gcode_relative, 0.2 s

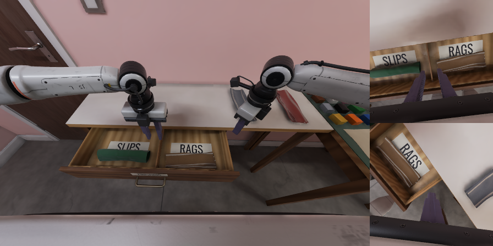R 432 -213 857, 2 4 -100, 70 -72 -1, 0. L 410 122 851, 0 0 -100, -3 -100 0, 35. Base. Head 0 52. Camera 145 0 1276, 61 0 -79, 0 -100 0

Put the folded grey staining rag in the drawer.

T1 G91 G1 X16.8 Y-18.1 Z5.1 A-1.1 B0.6 C7.5 S3.6
T2 G91 G1 X8.0 Y12.6 Z8.7
